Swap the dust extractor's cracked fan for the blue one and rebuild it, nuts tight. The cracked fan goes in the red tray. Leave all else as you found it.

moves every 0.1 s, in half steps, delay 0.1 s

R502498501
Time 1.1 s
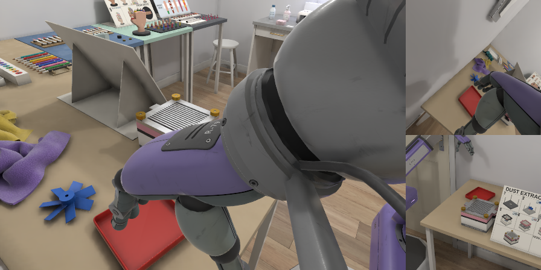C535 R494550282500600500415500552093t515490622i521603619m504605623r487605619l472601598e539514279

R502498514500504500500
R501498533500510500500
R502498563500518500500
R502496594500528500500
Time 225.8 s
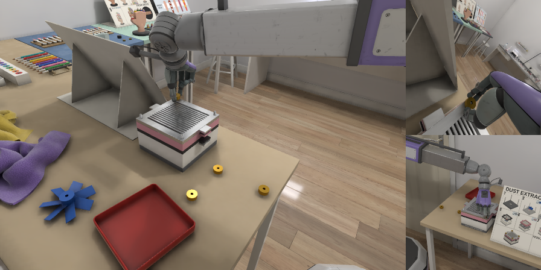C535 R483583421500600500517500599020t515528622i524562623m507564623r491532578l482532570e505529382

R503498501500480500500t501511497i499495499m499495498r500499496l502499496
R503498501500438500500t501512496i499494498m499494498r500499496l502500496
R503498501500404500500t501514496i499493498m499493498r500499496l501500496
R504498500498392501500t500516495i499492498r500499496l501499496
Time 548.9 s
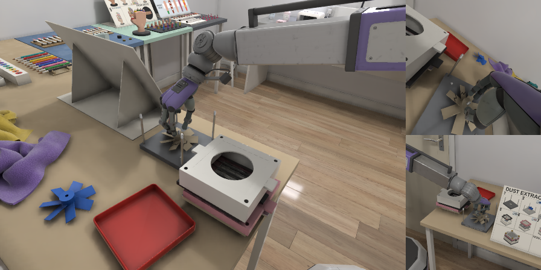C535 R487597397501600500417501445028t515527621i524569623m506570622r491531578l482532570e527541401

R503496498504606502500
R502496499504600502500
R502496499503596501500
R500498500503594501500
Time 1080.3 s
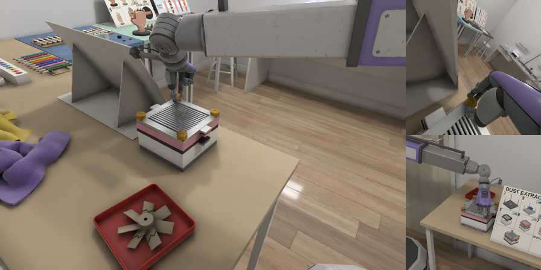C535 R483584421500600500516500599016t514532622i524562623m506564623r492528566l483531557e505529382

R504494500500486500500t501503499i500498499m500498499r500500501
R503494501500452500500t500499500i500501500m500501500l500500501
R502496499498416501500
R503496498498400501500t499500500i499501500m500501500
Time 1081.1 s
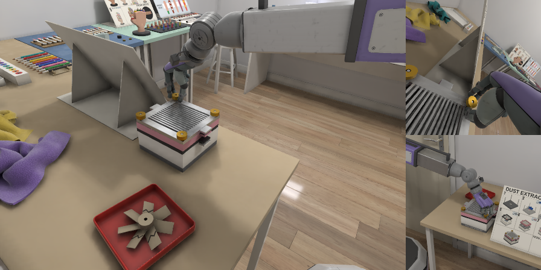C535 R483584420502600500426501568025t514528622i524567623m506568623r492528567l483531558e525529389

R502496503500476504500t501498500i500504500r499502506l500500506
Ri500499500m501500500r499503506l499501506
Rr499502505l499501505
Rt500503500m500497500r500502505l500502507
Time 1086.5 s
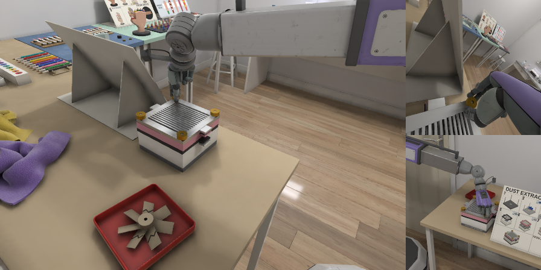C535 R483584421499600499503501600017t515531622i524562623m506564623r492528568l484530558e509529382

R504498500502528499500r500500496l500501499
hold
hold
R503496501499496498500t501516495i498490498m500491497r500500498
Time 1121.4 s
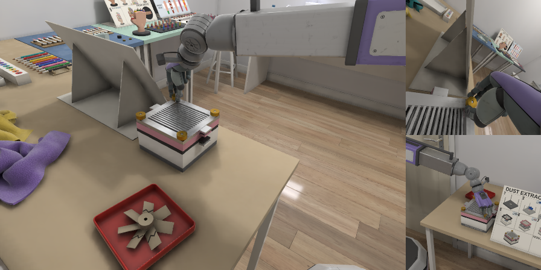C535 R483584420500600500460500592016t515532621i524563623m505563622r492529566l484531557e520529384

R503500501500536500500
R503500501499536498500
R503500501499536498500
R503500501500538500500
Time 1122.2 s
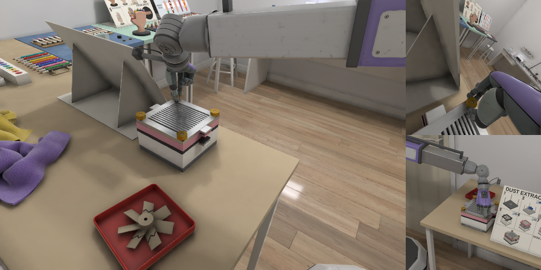C535 R483584421500600500511500599015t509532621i525561623m505563622r492528565l483531557e506530382

R506500499500504500500t513527488
hold
hold
R504498500500496500500t512524490i497487496m500489495
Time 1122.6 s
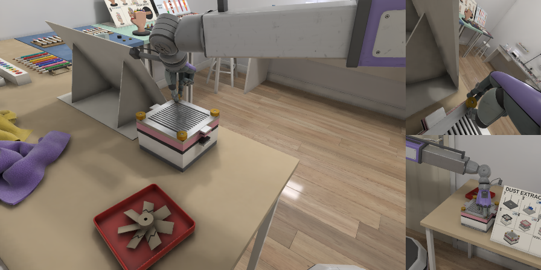C535 R483584421500600500516500599015t509532621i525561623m505563622r492528565l484531557e505530382

R504496500500486500500t505510497i498495499m500495498r500500499l500499500
R504498500500452500500t499500500i500501500m500501500r500499500l499500500
R503498498498416501500t499500500r499500500l500501500
R503498498498400501500t498500499i500501500m500501500r500501500l500501500
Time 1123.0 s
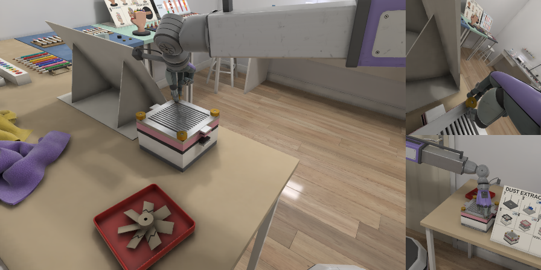C535 R483584421501600500500500600017t511531622i525562623m505564622r492528565l483531556e509530382

R504500500499394503500t499499500m500501500r500501500l501500500
R503500501499394503500t499498500i500501500m500502500
R503500501501400502500t500493500i500506500m500506500r500500502l500500502
R501500502502436503500t502491501i499509500m501509500r499501505l500499506
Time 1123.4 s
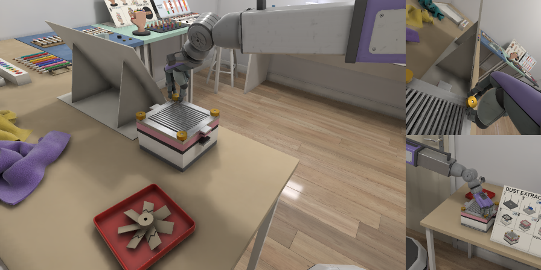C535 R483584420501600499432501573020t510530621i525564623m505566623r492529565l483531556e525529390

R502500503500474504500t504491501i499507500m501507500r499501506l499500510
Rt505493501i499502500m501502500l500500506
Rt504495501m500498500r500501503l500500506
R502500499t503499501i500497500m500499500r500501506l500502507
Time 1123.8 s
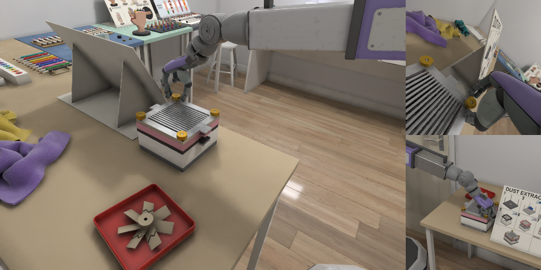C535 R483584421500600500414500551034t513524621i524572623m506574623r491530572l482531564e529529395

Rt501504501i500494500m500497500r500501505
Ri500493499m500496500
Rt500505500i500493499m500495500
Rt501506500i500494499m500495500l500500501
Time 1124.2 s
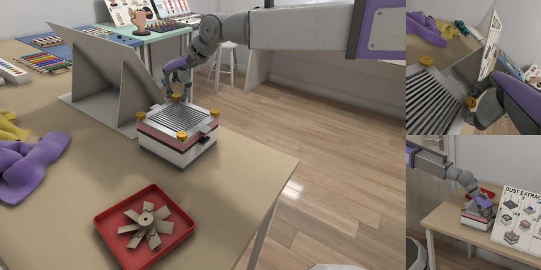C535 R483584421500600500414500551030t515524622i524566623m506571623r491531578l482532570e529529395

Ri500501500m500495500
Rt501506499m500495500
Rt500506499m500495500
Rt500506500m501500500
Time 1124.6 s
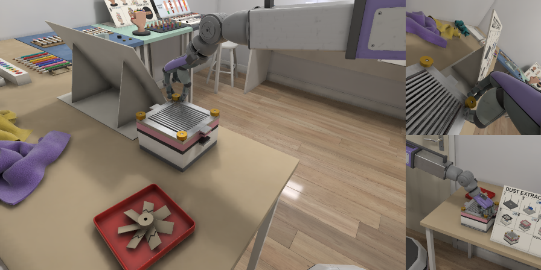C535 R483584421500600500414500551023t515528622i524565623m506565623r491531578l482532570e529529395

Rt500504499i499499500m500498499
Rt502515495i499494499m500492497r500499497l501500498
Rt503524490i498488497m499486494r500499496l502499496
Rt503527488i498487496m499485493r500499496
Rt503527488i498487496m499484493r500499496l502499496
R500500500500502500500m499485494r500499496l501499496
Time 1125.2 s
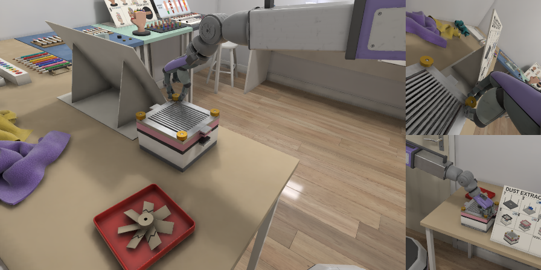C535 R483584421500600500414500551017t516531622i523563622m506563622r492530575l483531567e529529395

R500500500500512500500r500499496l501499496
R502500499500526500500r500499496l501499496
R502500499500534500500r500499496l501500496
R501500502500536500500m499484493r500499496
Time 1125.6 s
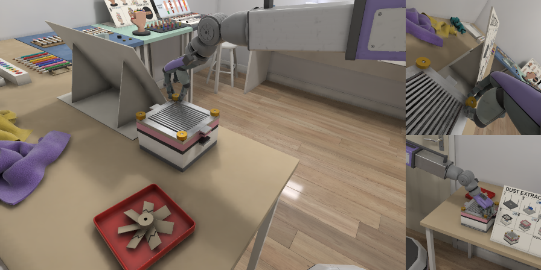C535 R483584420500600500421500561017t515532621i523563622m506564623r492529571l484530561e528529392

R501500502500536500500r500499496
R503500501500538500500r500499496l500500498
R503500501502538499500
R503500501502536499500
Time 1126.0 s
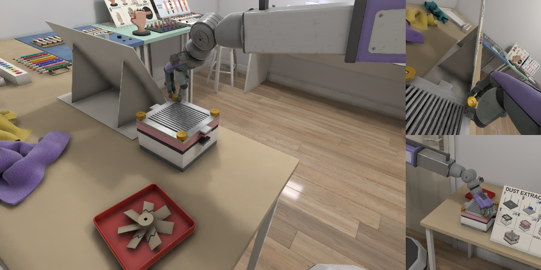C535 R483584421500600499438500578016t515532621i523563622m505563623r492528567l484530558e525529388

R503500501500536500500
R503500501500536500500t502526489r500501498l500501500
R503500501500536500500
R503500501500536500500
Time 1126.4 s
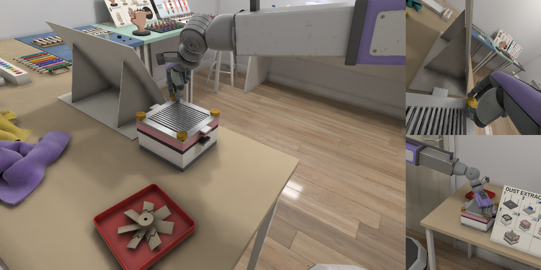C535 R483584421500600500460500592016t516532622i523563622m505563623r492528566l483530557e519529384

R503500501500536500500r500501498
R503500501499536498500
R503500501499536498500
R503500501500538500500
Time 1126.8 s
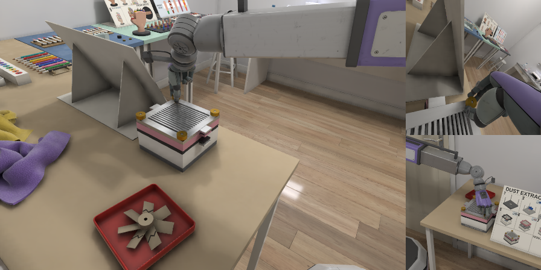C535 R483584421500600500486500599017t514531622i523563622m505563623r492529564l483531557e513530382

R504500500500538500500
R504500500499536498500
R504500500499524498500t508527488i498489497
hold
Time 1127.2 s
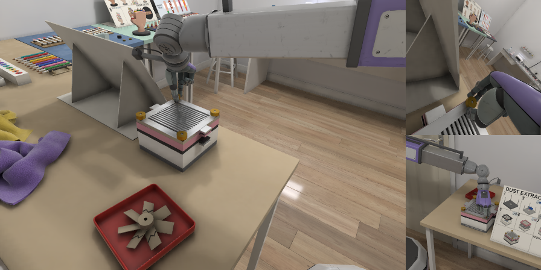C535 R483584421500600500512500599016t510532621i524562622m505563623r492529564l483531557e506530382

hold
R504498500500496500500t509521491i498491497m501487494
R504498500500486500500t503508498i499496499m500495498
R503498501500452500500t499500500i500501500m499500500r500500501
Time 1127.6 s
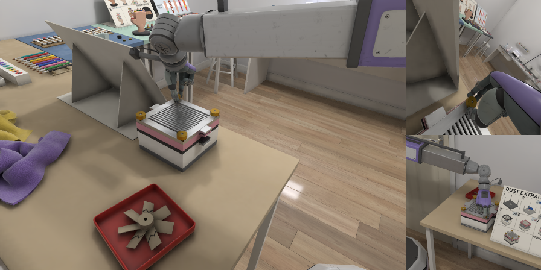C535 R483584420500600500515500599016t510532621i524562622m505564623r492529564l483531557e505530382

R503498501498416501500t499499500m499500500r500499500
R504498500498396501500i500501500m500501500r500500499
R504500500499394503500t498499500i500501500r500500499
R503500501499396503500t499498500i500502500m500503500
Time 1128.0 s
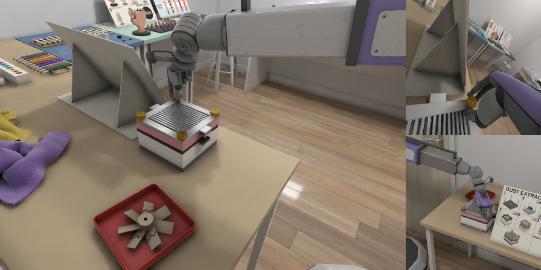C535 R483584420501600499464501593020t510530622i524564623m504565623r492528565l483531557e518529384

R504500502501402502500t499492500i500506500m501506500r500500503l500500502
R502500503502434503500t502491500i499508500m502506499r499501505l500500508
R501500502500472504500t503492500i499505500m502503499r499501505l500500506
R503500501t504494501m501500500l499501508
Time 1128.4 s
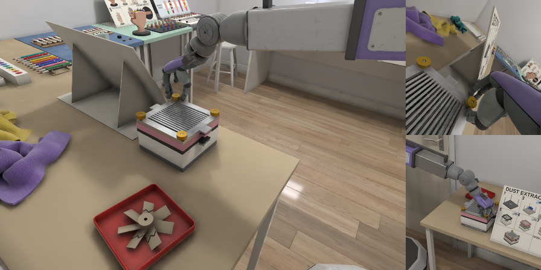C535 R483584421501600501415501553030t511526621i524570623m505571623r492529567l483531559e528529394

Rt504496501i500499500r500501503
Rt503498501i500501500r500502507l500501508
Rt501504501i500498501m500497500
Rm500494500
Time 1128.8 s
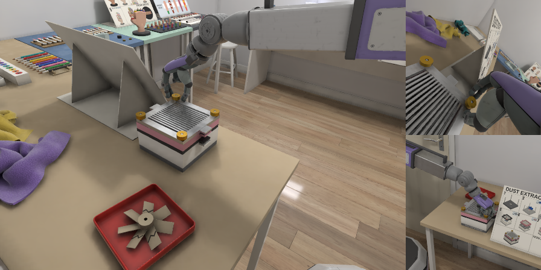C535 R483584421500600500414500551034t514522621i524572623m506571623r492530574l482532567e529529395

Ri500496500
Rt501506500i500493500m500495500
Ri500491499m500499500
Rt501506499
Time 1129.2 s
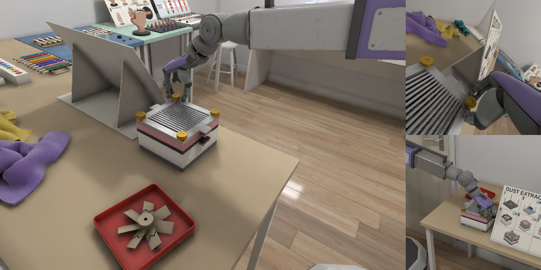C535 R483584421500600500414500551028t514524622i524568623m506566623r492532578l482532571e529529395

R500502500t500506500i500499500
Rt500506500
Rt500505500
Rt500506500i500499500
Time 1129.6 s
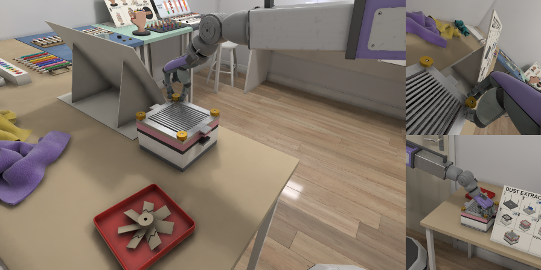C535 R483584421500600500414500551021t515530623i524565623m506566623r492532578l482532571e529529395

Rt500502499i500498499m500498499
Rt501512496i499493499m500493498r500499498l500500499
Rt503522491i498487497m500488495r500499496l501500497
Rt504529487i497484496m499484494l502499496
Rr500499496l502499496
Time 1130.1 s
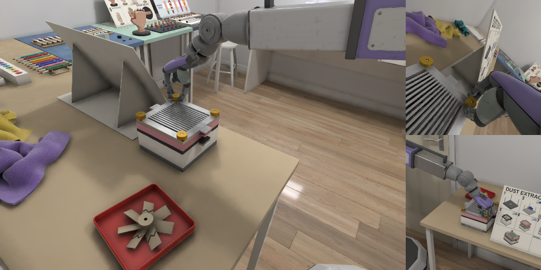C535 R483584421500600500414500551018t515531622i524563623m506565623r492531577l482532569e529529395

Rm499485494r500499496l502499496
R503502501500512500500i498486496r500499496l501499496
R503502501500528500500r500499496l501499496
R503502501500536500500t504528487r500499496l501500496
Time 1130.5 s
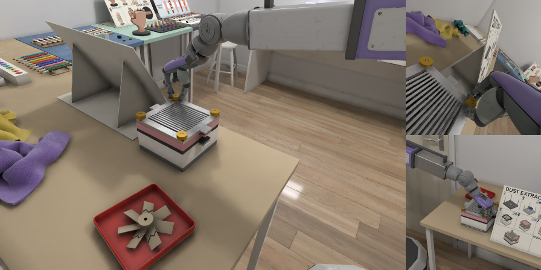C535 R483584420500600500416500554016t515532622i523562623m506564623r492530572l483530564e529529395

R503502501500536500500r500499496
R501500502502536499500r500499496l501500498
R501500502502538499500r500499496l500500498
R503500501500538500500
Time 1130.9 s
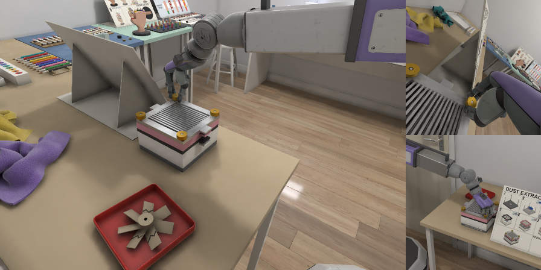C535 R483584420500600500432500573016t515532622i524562623m506564623r492529568l484530560e526529390

R503500501500536500500r499500496l500501499
R503500501500536500500
R503500501502536499500
R503500501502536499500
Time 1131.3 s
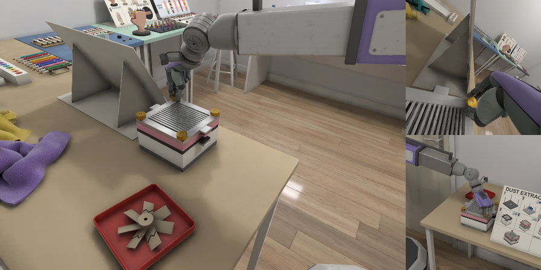C535 R483584421500600500454500589016t515532622i524562623m506564623r492528565l483530557e521529385

R503500501500538500500
R503500501500538500500
R503500501500536500500
R503500501500536500500
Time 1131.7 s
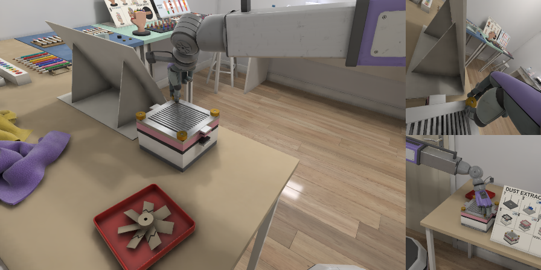C535 R483584421500600500479500598016t515532622i524562623m506564623r492528565l483531557e515530383

R503500501499538498500
R503500501499538498500
R503500501500536500500
R504500500500524500500t509528488m499484493r500500498l501500500
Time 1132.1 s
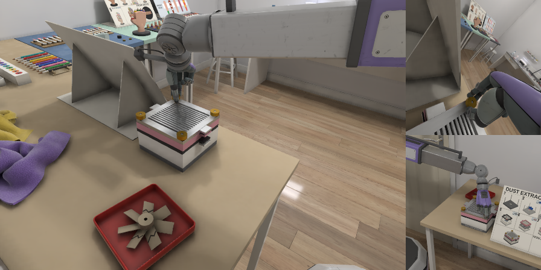C535 R483584421500600500506500600016t511532621i524562623m506564623r492528565l483531557e508530382

hold
Rt513527488
hold
Rt511522491i497488497m500487495
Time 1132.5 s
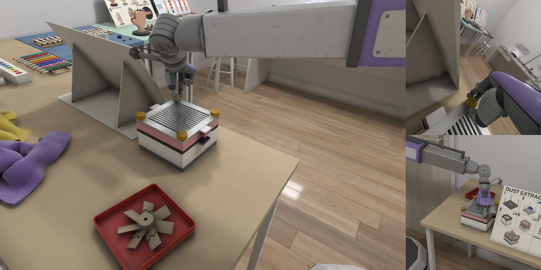C535 R483584420500600500516500599015t509533621i525561623m505564623r492528564l483530557e505530382

R505498501500498500500t504509497i499496499m500495498r500500499
R505498501500490500500t499500500i500501500m500501500r500500501l500500501
R504498500500458500500t500499500r499500500l500500501
R504498500498420501500i500501500m500501500r499500500l501500500
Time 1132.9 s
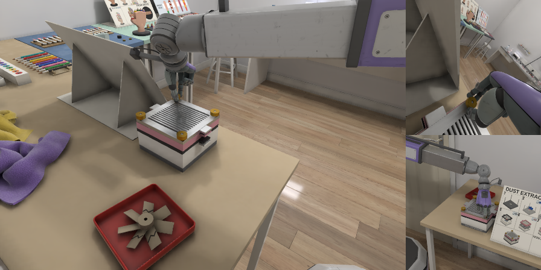C535 R483584421500600500512500599017t510531621i525562623m505565623r492528564l483530557e506530382

R504500500498400501500t499500500i500501500m500501500r500500499l500500499
R503500501499394503500t499498499i499502500m500503499
R503500501501394502500t500494500i499508500m500506500r500500503l500500502
R505500504501398502500t501492500i499509499m501507499r500501507l500500505
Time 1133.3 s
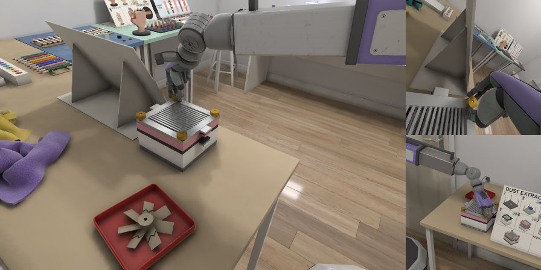C535 R483584420501600499449501586021t511530622i525565623m505567623r492528564l482530556e521529386

R503500505500430504500t504491501i499506500m501504500r500501506l500501510
R502498503500470504500t504493501i500501500m501500500r499502508l500501507
Rt504495501m501497500r500501504
R502500499i500498500r500501503l500501502
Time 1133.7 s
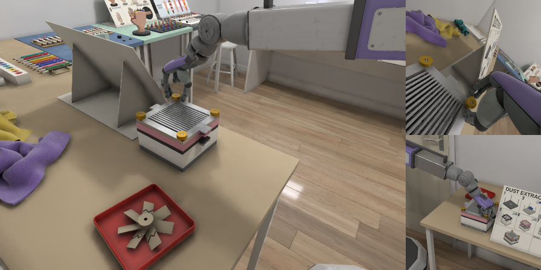C535 R483584421501600500414500551034t514524621i524572623m506573623r492529572l482531564e529529395

Rt501498501m500499500r500501504l500501506
Rt500504500i500495500m500497500
Ri500495500m500495500l500501504
Rt500505500i500494500
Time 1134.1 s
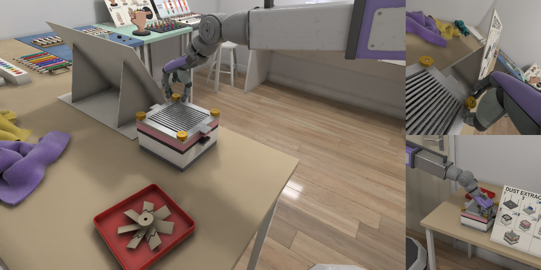C535 R483584421500600500414500551031t515523622i524568623m506569623r492531578l482532570e529529395

Rt500505500i500494500m500495500
Ri500494499m500495500
Rt500505500i500499500m499500500
Rt500505500m500501500
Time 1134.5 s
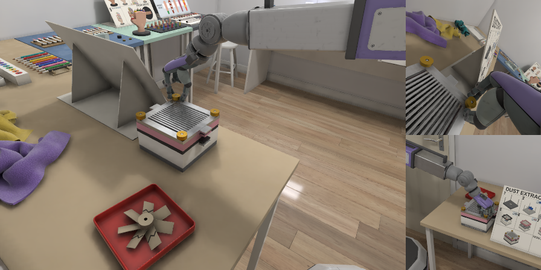C535 R483584421500600500414500551024t515526622i524563623m507565623r492531578l482532570e529529395

Rt500506500
Rt500506500
Rt500506500
Rt500506500
Rt501510497i499493499m500494498r500500498
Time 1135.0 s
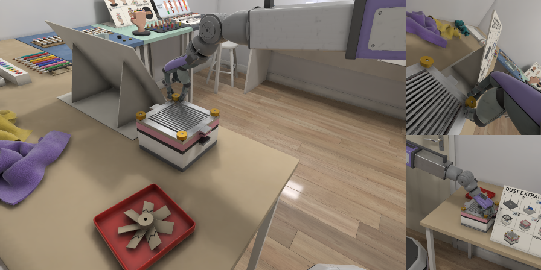C535 R483584421500600500414500551021t515530623i524564623m507567623r492531578l482532570e529529395

Rt502520492i498488497m499488496r500499496l501499497
Rt503529486i497483495m499484493l501499496
Rr500499496l502499496
Rm499485494r500499496l502500496
R501502502500512500500r500499496l502500496
R501502502500526500500r500499496l501499496
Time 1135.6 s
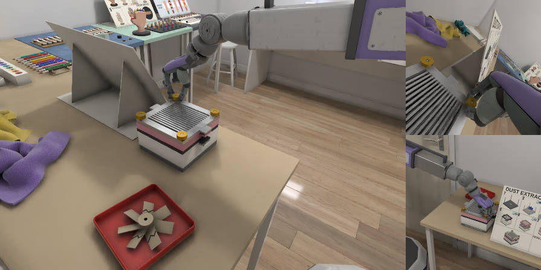C535 R483584420500600500414500552016t515532622i524562623m506564623r492530574l483531564e529529395

R501502502501534502500t504528487r500499496l500499496
R501500502501536502500r500499496l500499496
R501502502500538500500t506528487r500499496
R502502503502538499500r500499496l500500498
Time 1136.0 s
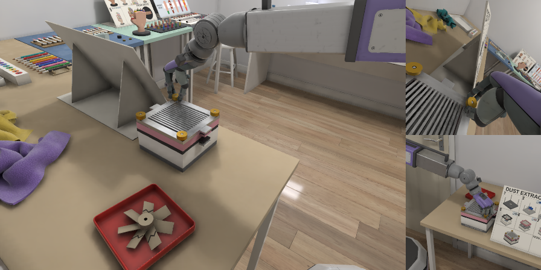C535 R483584420500600500432500573016t513532622i524561623m505565623r492528569l484530559e526529390

R504500502502538499500
R503500501500536500500r500500497l500501499
R503500501500536500500
R503500501500536500500
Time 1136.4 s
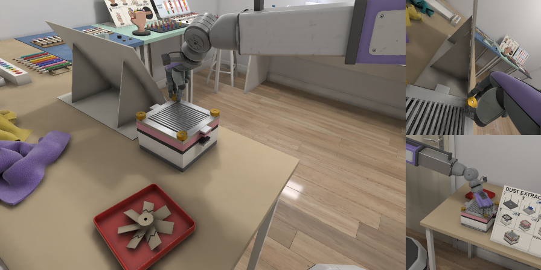C535 R483584420500600500451500587016t515532622i524562623m505564623r492528566l483530557e522529386

R503500501502538499500i497484495r500501498
R503500501502538499500
R503500501500536500500
R503500501500536500500
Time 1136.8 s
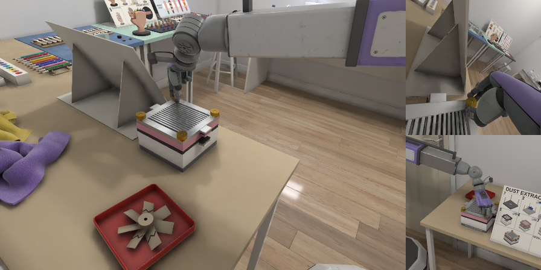C535 R483584420500600500476499597016t515532622i524562623m505564623r492529565l483531557e516530383

R503500501499536498500
R504500502499538498500
R504500502500538500500
R505500501500536500500
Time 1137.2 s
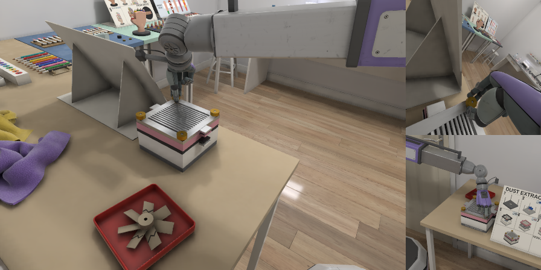C535 R483584420500600500505500600015t510533621i524562623m505564623r492529565l483531557e508530382

R505500501500526500500
Rt512527487r499500498
hold
hold
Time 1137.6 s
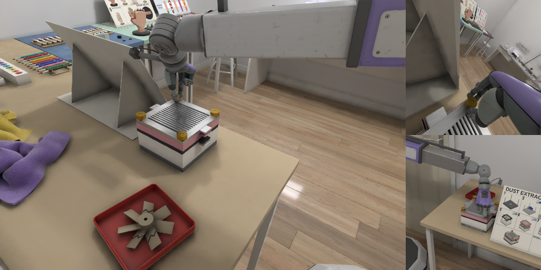C535 R483584420500600500516500599015t509533621i524561623m505564623r492529564l483531557e505530382

R505498501500498500500t509517494i498490498m500491497r500500499
R505498501500488500500t501503500i500498500m500499500r501500500
R505498501500452500500t499500500i500501500m500501500
R504498500498416501500t499500500
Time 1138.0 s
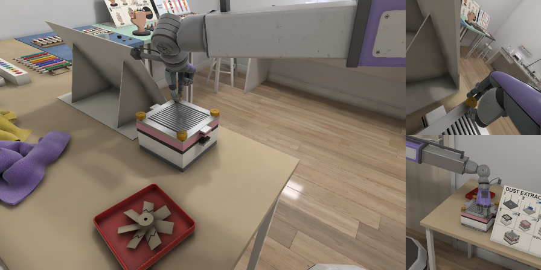C535 R483584421500600500508500600017t510532622i525562623m505565623r492529565l483531557e506530382

R504500500498398501500t498500499i499502500m500501500r499500500
R504500502501394502500t499499499m500501500
R504500502501396502500t498496499i500504499m500504499
R504500502499400503500t500492500i500508499m501507499r500500503l500500502
